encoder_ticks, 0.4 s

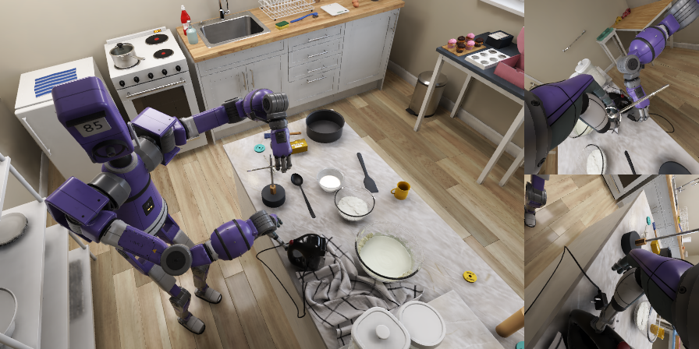R joints 77 -1 -68 60 75 -69 -93, 515 151 105, 49 13 -86, -65 72 -26, 96, tips 12 -16 121, 21 104 125, 4 106 125, -13 107 122. L joints 91 61 -47 93 101 -88 -22, 470 270 370, 0 0 -100, -57 82 0, 14, tips 14 -30 124, 20 -55 125, 4 -64 124, -12 -56 121. Torso joints 515. Base. Camera 820 -462 1209, -34 59 -73, 90 43 -7
2922,2032,1279,2726,2903,1268,993,96,12,-16,121,21,104,125,4,106,125,-13,107,122,3084,2744,1511,3107,3199,1041,1794,14,14,-30,124,20,-55,125,4,-64,124,-12,-56,121,515,0,0,2048

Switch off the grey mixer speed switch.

2925,2032,1282,2721,2914,1265,987,96,18,-8,124,21,106,125,4,106,125,-13,107,122,3085,2736,1509,3099,3197,1041,1787,0,18,-48,119,20,-41,119,4,-63,123,-12,-55,121,515,0,0,2048
